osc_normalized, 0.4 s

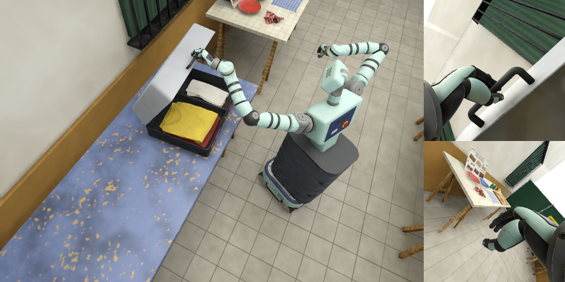R 452 -324 269, 21 -15 -97, 79 -55 26, 26, tips 13 20 104, 18 58 105, 4 59 105. L 669 571 520, 76 49 -42, -35 -23 -91, 5, tips 13 -30 104, 18 -48 105, 4 -49 105. Base. Camera -305 1169 1536, 40 -31 -86, -57 -82 4

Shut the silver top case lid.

[0.000, 0.000, 0.000, 0.000, 0.000, 0.000, 0.35, 0.000, 0.000, 0.000, 0.000, 0.000, 0.000, 0.000, 0.000, 0.000, 0.061, 0.034, -0.005, 0.000, 0.000, 0.000, 0.86, 0.000, 0.000, 0.000, 0.000, 0.000, 0.000, 0.000, 0.000, 0.000, -0.056, -0.033, 0.000]
